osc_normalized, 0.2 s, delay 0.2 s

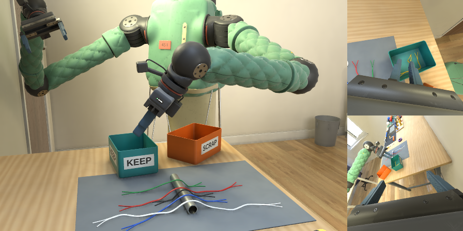R 768 -210 306, 52 65 -55, 58 -74 -33, 110. L 954 211 110, 10 -58 -81, -99 -16 -1, 20. Camera 1665 565 352, -91 -34 -25, -35 94 0

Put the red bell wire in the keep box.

[0.000, 0.005, 0.001, 0.000, 0.000, 0.000, -1.00, 0.105, 0.245, -0.052, -0.119, -0.038, 0.138, 0.64]
